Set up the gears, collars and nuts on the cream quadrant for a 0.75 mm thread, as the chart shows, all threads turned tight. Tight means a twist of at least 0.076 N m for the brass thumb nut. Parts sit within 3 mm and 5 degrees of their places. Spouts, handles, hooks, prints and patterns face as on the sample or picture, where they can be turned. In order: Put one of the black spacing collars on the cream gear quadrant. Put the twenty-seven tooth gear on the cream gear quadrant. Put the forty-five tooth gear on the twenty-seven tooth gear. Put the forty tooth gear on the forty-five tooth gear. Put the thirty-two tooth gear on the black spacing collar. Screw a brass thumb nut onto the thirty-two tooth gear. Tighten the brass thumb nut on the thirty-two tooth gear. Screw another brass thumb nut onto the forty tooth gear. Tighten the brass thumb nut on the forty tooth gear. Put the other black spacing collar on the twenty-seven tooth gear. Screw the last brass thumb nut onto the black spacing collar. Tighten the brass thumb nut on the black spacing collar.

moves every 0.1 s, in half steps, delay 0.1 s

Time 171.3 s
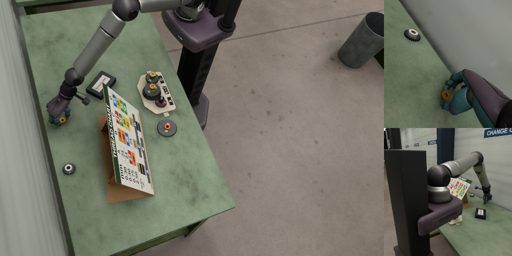C561 R408829423500600500432500427024t515526625i524565626m506564626r490540566l479539560e472717489

R501500503t502517495i499493498m500494497r500500497l501500497
Rt502522493i499490497m500491496
R503486508500498500500m500491496r500500497l501500497
R506462516500494500500i498488496m500489496r500500497l501500497
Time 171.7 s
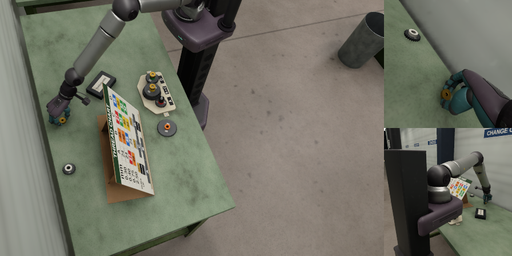C561 R408829423500600500432500426021t515528624i524565626m506564625r490540563l479539557e472717489

R513440539500486500500r500500497
R527426570500472500500t501520494r500500497l500500498
R546424596500462500500r500500497l500500498
R565428607500456500500
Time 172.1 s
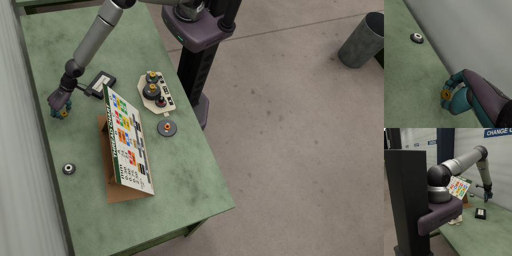C561 R411820432500600500441500419021t515528624i524564625m506564625r490540559l479539554e468705502

R584434603500458500500r500501498l500501498
R603444592500464500500
R619454577498472499500
R632462563499482497500r499501499l500501499
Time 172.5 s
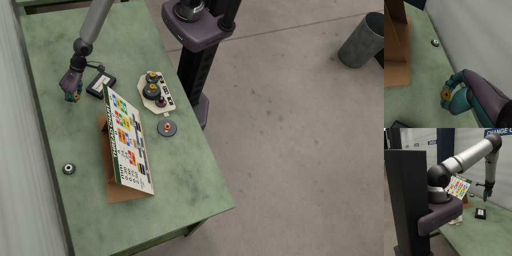C561 R426810447499600500459500409021t515528624i524564625m506564625r491541558l479540552e465692524

R639468552501488498500
R643470542501492498500
R644474541501488498500r500501499l500501499
R644474541501478498500
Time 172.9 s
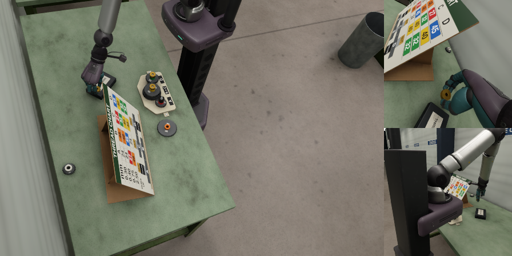C561 R449805455500600500465500406021t515528624i524564625m506564625r490542557l478541551e470682532

R644480536500468500500
R647488524500460500500
R649496512500458500500e502498510
R649502501501460498500e501502489
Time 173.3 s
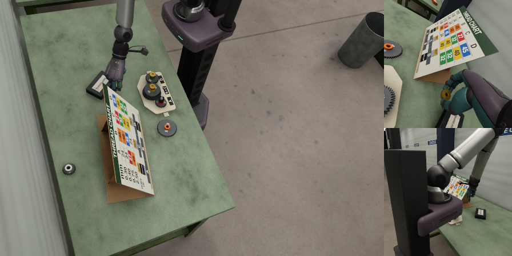C561 R473803459499600500484500401021t515528624i524564625m506564625r490542556l478542551e473678536

R649506497501464498500e501504470
R650510495501466498500e506506450
R647512493498466499500e505508436
R640516492498468499500e507514428
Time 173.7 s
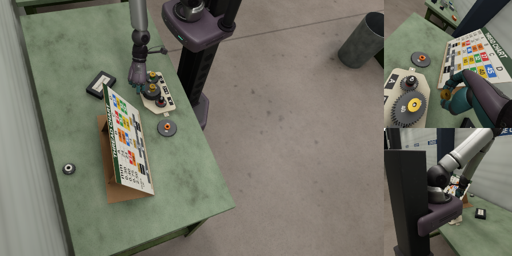C561 R497804458500600500504500400021t515528624i524564625m506564625r490542556l478542551e474679529

R622520495500472500500e505520427
R599524495501480498500e500528434
R567522498500486500500e497526450
R536514499t502521494r500501500e496518470
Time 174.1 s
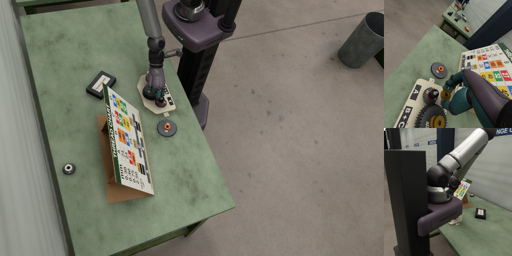C561 R514808457500600500518500402021t515528624i524564625m506564625r490542556l478542551e474682518

R514506502e497508488
hold
hold
hold
R501504503
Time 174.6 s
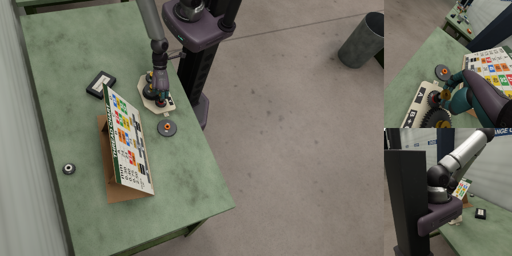C561 R516809457500600500519500402021t515528625i524564625m506564625r490543556l478542551e474683516

R501510503
R502514501
R500512500
R499510502
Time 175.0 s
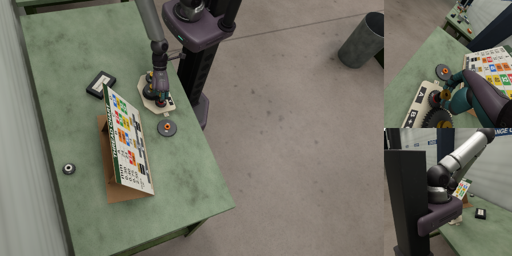C561 R516811456500600500519500402021t515528625i524564625m506564625r490543556l478542551e473685515

R499510502
R501510503
R501510503500502500500
R501506503500516500500
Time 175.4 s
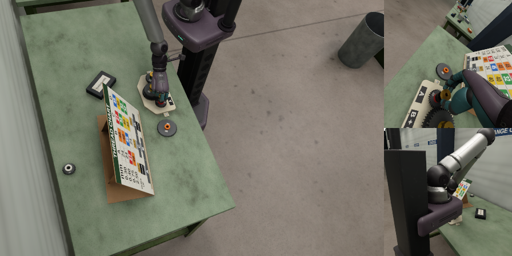C561 R516813456500600500519500402021t515528625i524564625m506564625r490543556l478542551e471687514

R501502503500530500500
R503500503500542500500
R501498503500548500500
R501498503500550500500
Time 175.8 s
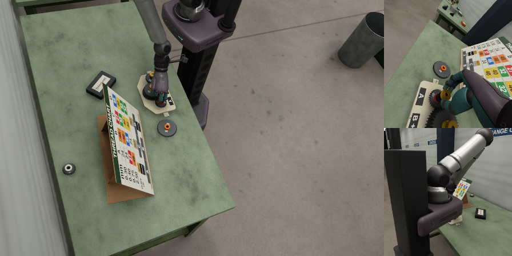C561 R516813456500600500499500400021t515528625i524564625m506564625r490543556l478542551e473688510

R501498503500546500500
R501498503500534500500
hold
hold
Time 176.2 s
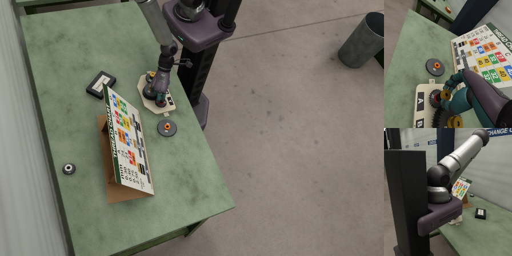C561 R516813456500600500478500402021t515528625i524564625m506564625r490543556l478542551e475688505

hold
Rt503522493
hold
R500500500t502511497i499495499m500495498
R498502495t499500500i500499500m500499500
R508502484t500498500i500502500m500502500e501508489
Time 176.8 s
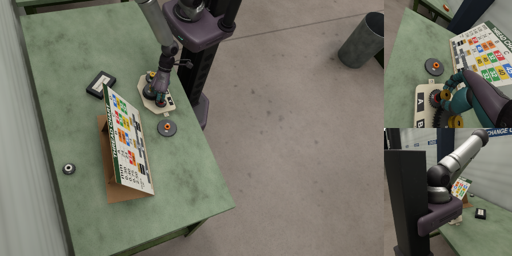C561 R516814456500600500478500403023t515526625i524564626m506564625r490543556l478542551e476688505

R521502470t500497500i500505500m500505500
R524502454t501494499i500510500m500511500r500499502l500499501
R513500440m500508500r500498504l501497503
R489500442r500499503l501498505
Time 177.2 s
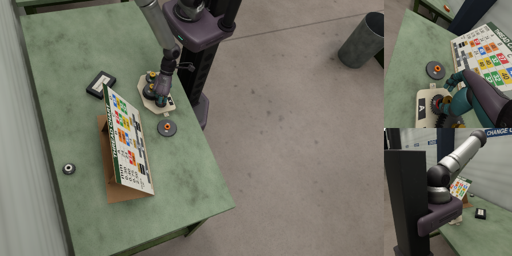C561 R519814450500600500478500403042t516516625i524572625m506573625r490542558l478540552e478689500

R464498454t499503499r500499506
R449498481t498504499l500500502
R444498511t496503500r500499505l500500503
R458500538t495501500r500500502
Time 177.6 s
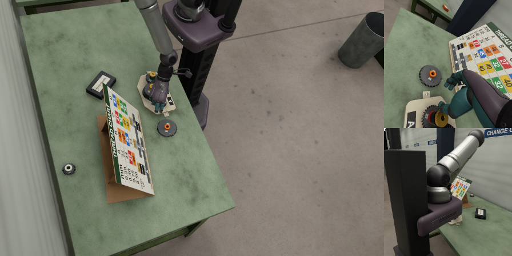C561 R513814444500600500477500403037t517522623i524574625m506574625r490540564l478539556e478688501

R481500560r500500502l500500503
R509500561t497496501e473510529
R535500552e483514508
R552500526t501495501e499516482
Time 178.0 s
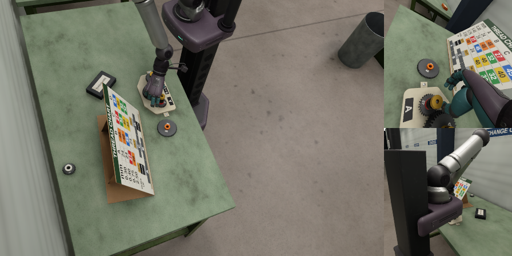C561 R512814453500600500477500403038t511521624i524574625m506574625r490540566l478539559e474689507

R555500495t503497501e517512459
R542500467t504499500
R521500446t505502500
R491500443
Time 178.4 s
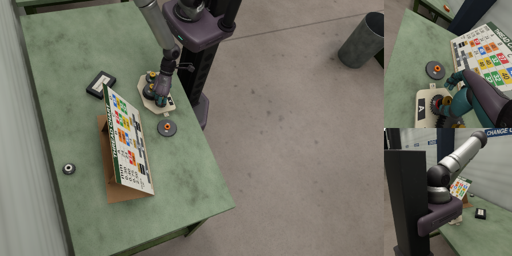C561 R519814450500600500478500403044t515514625i524574625m506574625r490540566l478539559e477690500

R465498453t501506500
R448498478
R444498511t497504499
R457498540
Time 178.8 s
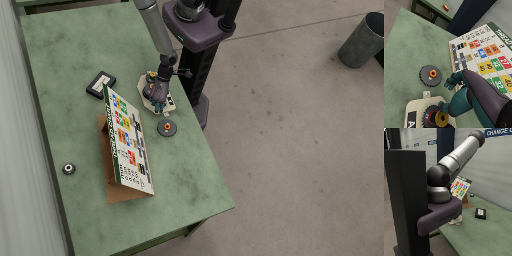C561 R513814444500600500477500403036t518522624i524574625m506574625r490540566l478539559e478689502

R481498560t496499500
R509500561t497496500e475510530
R537500553t499494501
R552500526t501494501
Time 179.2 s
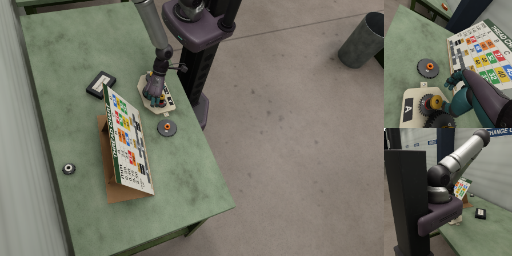C561 R512814453500600500477500403037t511522624i524574625m506574625r490540566l478539559e474689507

R557500496t504496501
R542500467t505499500
R521500446
R491500443t503504500
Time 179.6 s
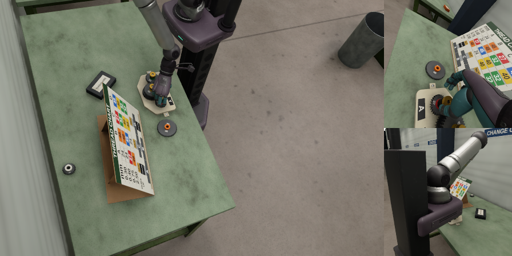C561 R519815450500600500478500403044t516514625i524574625m506574625r490540566l478539559e477691500

R466498454t501506500
R449498481t499506500
R446498512t497504500
R459500541e466502548
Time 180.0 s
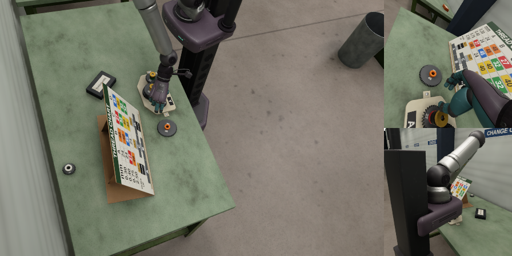C561 R513815445500600500477500403036t518522625i524574625m506574625r490540566l478539559e477689502

R482500562t496499500
R513500568t497497500
R541500559t499495500
R554500532t500495500
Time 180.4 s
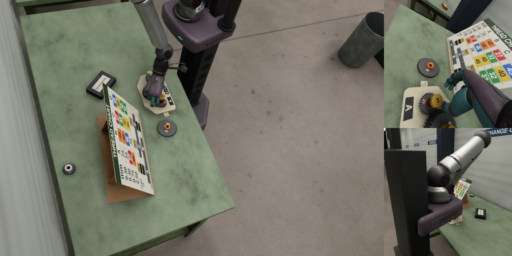C561 R512815454500600500477500403037t512522624i524574625m506574625r490540566l478539559e473690508

R557500496t502496500
R540500461t502498500
R517498435t502500500e525502461
R488498431t501502500e516498479
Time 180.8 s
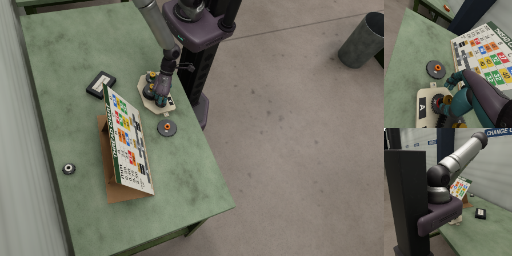C561 R519815450500600500478500403043t515515624i524574625m506574625r490540566l478539559e476691501

R463498443t500505500
R446498473t498505500
R445498510
R460498543t499500500
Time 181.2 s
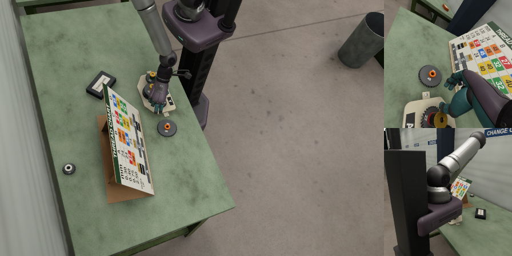C561 R512815444500600500478500403038t515521624i524574625m506574625r490540566l478539559e476690502

R486498568
R515498573
R541496563t501497500e486512511
R548496544t502496501e494514495
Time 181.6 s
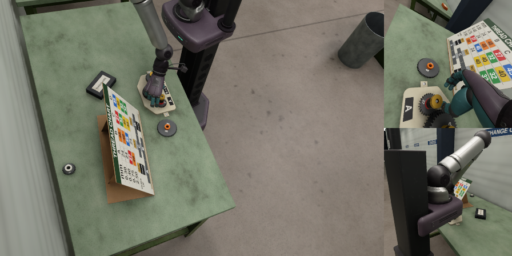C561 R512815454500600500477500403037t512521624i524574625m506574625r490540566l478539559e473691508

Rt504497501e498510490
Rt502499500
R505500504t500501500
hold
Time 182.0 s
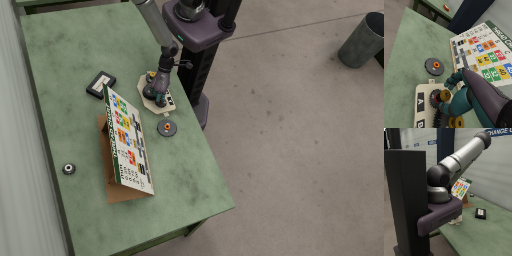C561 R516814456500600500477500403039t515519625i524574625m506574625r490540566l478539559e472692507

hold
hold
hold
hold
R502498501
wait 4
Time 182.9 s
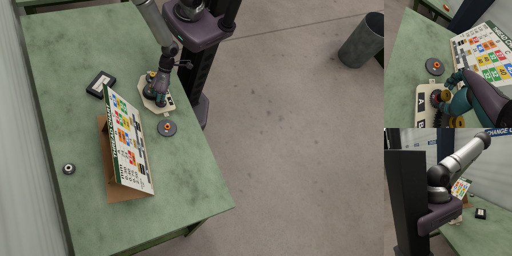C561 R516814456500600500478500403039t515520625i524574625m506574625r490540566l478539559e472692506

Rt500506500i500495500m500495500
R501500503500502500500
R501500503500504500500t500506500i500495500m500495500
R501500503500508500500t500506500i500494500m500495500
R501498503500518500500t500501500i500495500m500495500
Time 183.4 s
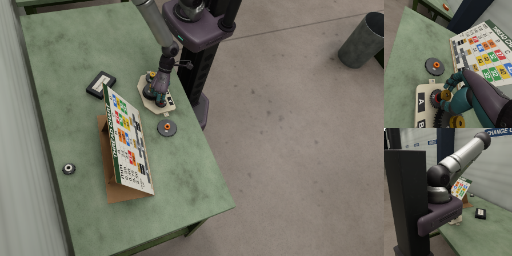C561 R516815456500600500476500403026t515526625i524567626m506567625r490540566l478539559e472692506

R501498503500528500500i500494500m500495500
R499498502500538500500i500494500m500499500
R501500503500544500500t501507498i499498499m500497498
R500500504500546500500t502517496i499495498m499493497r500500498l501500498
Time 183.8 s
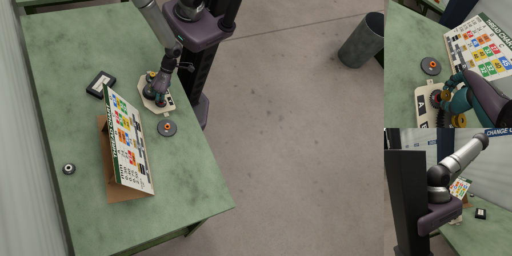C561 R516814456500600500458500409024t514525625i524563626m507565626r490540566l478539559e474693502

R501500503499548502500t503522494i498492497m499490496r500500497e511524461
R499498502499548502500t503520494l501501497
R499498502499548502500t504522493i498490497m500489496r500500497
R499498502500534500500t504524492i498489496m500488495r500500497l500500498
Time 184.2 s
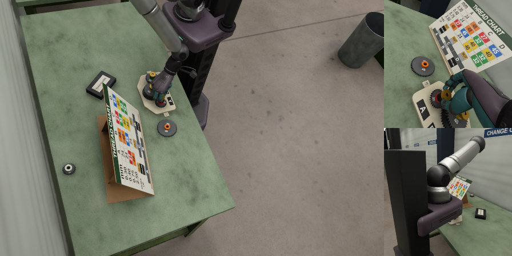C561 R517815456500600500436500423021t513528624i524563625m506565625r490540563l479540556e476697496

Rt505526491i498488496m500487495r500500497l500500498
Rr500500497l500500498
Rr500500497l500501498
Rt506526491l500501498
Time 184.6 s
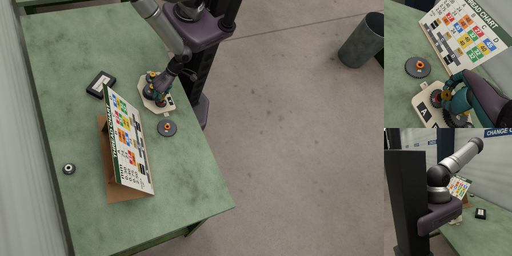C561 R516815456500600500430500429021t513528624i524563625m507565625r491540559l479540554e477698494

Rr500501498l500501498
Rt503514496i499494498m499493497r500500499l500500499
Rt499500500i500499500m500499500r500500501l500499501
R501496503t500498500i500502500m500502500
Rt500497500i500505500m500505500
